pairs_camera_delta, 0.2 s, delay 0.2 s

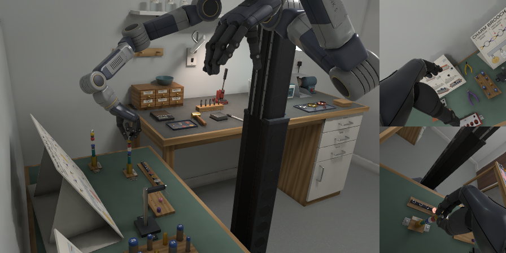R -227 36 1140, -6 93 36, 95 -6 31, 2, tips 13 40 124, 23 55 125, 6 57 125, -10 40 63, -21 39 57. L 88 -121 613, -5 93 36, 88 -13 45, 96, tips 15 12 123, 21 -106 124, 4 -106 125, -13 -107 122, -28 -104 102. Base. Camera 617, 5 -93 -36

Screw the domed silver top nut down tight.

R: position x=+1 y=-1 z=+2 rotation rx=-2.3 ry=+43.2 rz=+16.4 grip=-2 thumb thumb_x=+4 thumb_y=+15 thumb_z=-6 index index_x=-2 index_y=-7 index_z=-3 middle middle_x=+0 middle_y=-9 middle_z=-4 ring ring_x=+0 ring_y=+0 ring_z=-4 little little_x=+0 little_y=+1 little_z=-4 | L: position x=+0 y=-1 z=+1 rotation rx=-0.1 ry=+0.0 rz=+0.1 | base forward=+0 left=+0 turn_left=+0.0
